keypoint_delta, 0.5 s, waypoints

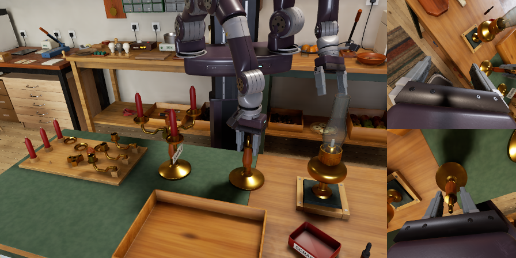R 147 510 760, 1 100 0, -85 1 52, 42. L 461 398 920, 1 83 -55, -90 -24 -38, 94. Base. Camera 633, -3 49 87, 100 5 0

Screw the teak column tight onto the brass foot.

R500500500466501502533500498 L500500500500500500500500500 B500500500
